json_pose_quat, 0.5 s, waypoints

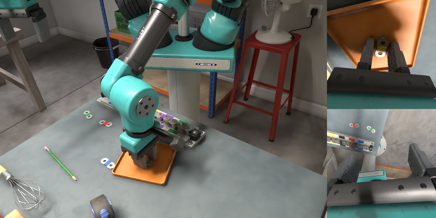R 623 -298 301, 0 0 -100, 0 -100 0, 94. L 735 13 16, 0 0 -100, 90 -44 1, 29. Camera 1167 193 528, -77 -21 -61, -21 97 -7
{"right": {"position": [0.623, -0.298, 0.301], "rotation": [0.000, 1.000, 0.000, 0.000], "gripper": 0.094}, "left": {"position": [0.735, 0.013, 0.016], "rotation": [0.002, 0.849, 0.529, 0.001], "gripper": 0.029}}

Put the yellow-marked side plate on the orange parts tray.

{"left": {"position": [0.726, 0.015, 0.080], "rotation": [0.003, 0.849, 0.529, 0.002], "gripper": 0.051}}
